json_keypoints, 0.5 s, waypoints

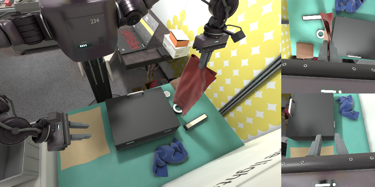R 506 -142 342, 5 70 -71, 100 -8 0, 30. L 489 365 473, 21 -1 -98, -9 -100 0, 3. Base. Camera 743 -65 848, -50 30 -82, 44 90 6
{"right": {"points": [499.6, -226.4, 427.6, 480.8, -140.5, 342.2, 531.1, -144.3, 342.2]}, "left": {"points": [463.6, 367.0, 590.4, 488.0, 353.9, 473.1, 490.0, 376.6, 473.1]}, "base": [0.0, 0.0, 0.000]}

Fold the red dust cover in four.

{"right": {"points": [499.9, -225.4, 427.9, 480.7, -140.2, 341.7, 531.6, -144.2, 341.6]}, "left": {"points": [463.7, 366.7, 589.6, 488.2, 355.0, 472.3, 489.9, 375.0, 472.4]}, "base": [0.1, -0.2, 0.000]}
